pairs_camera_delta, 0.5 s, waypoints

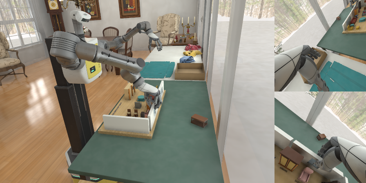R 88 81 1018, 10 92 39, 96 1 -27, 8, tips 16 37 133, 25 62 135, 7 62 135, -11 47 60. L 158 -399 1739, 8 91 41, -71 -24 66, 104, tips 9 10 133, 25 -112 135, 7 -113 135, -11 -113 131. Base. Camera 596, -8 -91 -41

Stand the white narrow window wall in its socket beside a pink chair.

R: position x=+0 y=+2 z=+0 rotation rx=+1.0 ry=+0.3 rz=-0.2 grip=-8 thumb thumb_x=+0 thumb_y=+9 thumb_z=-3 index index_x=+0 index_y=-5 index_z=-2 middle middle_x=-1 middle_y=-4 middle_z=-2 ring ring_x=+0 ring_y=+0 ring_z=+0 | L: position x=+0 y=+0 z=+0 thumb thumb_x=+0 thumb_y=+0 thumb_z=+0 | base forward=+0 left=+0 turn_left=+0.0
